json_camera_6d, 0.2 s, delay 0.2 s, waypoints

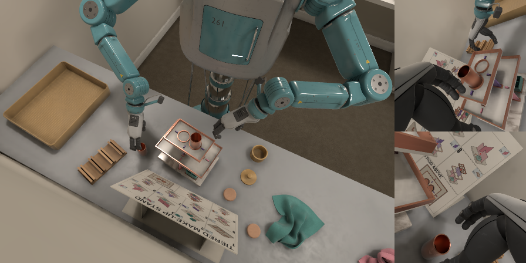R -227 27 961, -6 44 90, -18 88 -44, 67, tips 16 4 125, 24 85 125, 6 86 125. L 105 -2 813, -7 44 90, 94 -27 20, 56, tips 15 -11 125, 24 -83 125, 6 -82 126. Base. Camera 1009, 6 -44 -90
{"right": {"position": [-0.227, 0.027, 0.961], "rotation": [0.982, 0.190, -0.027, -0.182, 0.880, -0.439], "gripper": 0.067, "thumb": [0.016, 0.004, 0.125], "index": [0.024, 0.085, 0.125], "middle": [0.006, 0.086, 0.125]}, "left": {"position": [0.105, -0.002, 0.813], "rotation": [-0.335, -0.856, 0.393, 0.940, -0.273, 0.204], "gripper": 0.056, "thumb": [0.015, -0.011, 0.125], "index": [0.024, -0.083, 0.125], "middle": [0.006, -0.082, 0.126]}, "base": [0.000, 0.000, 0.000]}

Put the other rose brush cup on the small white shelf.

{"right": {"position": [-0.236, 0.052, 0.992], "rotation": [0.986, 0.165, -0.021, -0.157, 0.882, -0.444], "gripper": 0.061, "thumb": [0.016, 0.008, 0.125], "index": [0.024, 0.085, 0.125], "middle": [0.006, 0.084, 0.125]}, "left": {"position": [0.184, -0.003, 0.832], "rotation": [-0.256, -0.874, 0.413, 0.965, -0.203, 0.167], "gripper": 0.056, "thumb": [0.015, -0.011, 0.125], "index": [0.024, -0.083, 0.125], "middle": [0.006, -0.082, 0.125]}, "base": [0.000, 0.000, 0.001]}
